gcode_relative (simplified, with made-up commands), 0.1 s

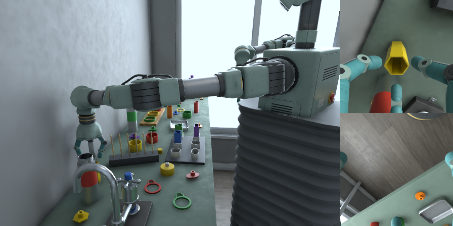R 416 -247 212, 0 0 -100, 47 88 0, 142, tips 0 -82 147, 71 41 147, -71 41 147. L 510 602 107, 1 1 -100, 18 -98 0, 48, tips 0 32 146, 28 -16 146, -28 -16 146. Base. Camera -289 917 546, 71 -64 -31, -67 -74 -2

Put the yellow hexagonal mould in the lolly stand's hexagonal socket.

T2 G91 G1 X0.3 Y0.0 Z-5.7 A-0.3 B0.5 C0.1 S43.3
T2 M100 (thumb) 0.0 -1.1 0.7
